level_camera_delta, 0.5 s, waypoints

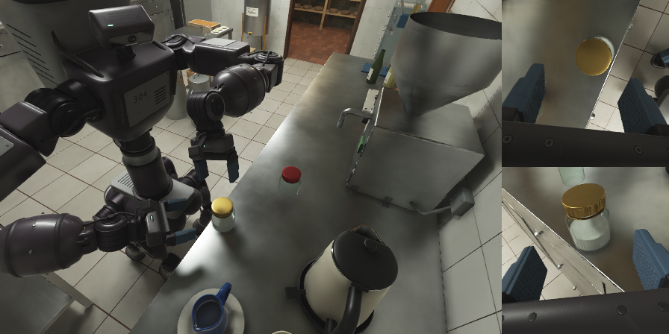R -154 563 371, 89 21 40, 41 -1 -91, 94. L -67 452 432, 15 91 -39, -91 28 30, 80. Camera 646, 3 70 72, 100 -4 0

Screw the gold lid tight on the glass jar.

done
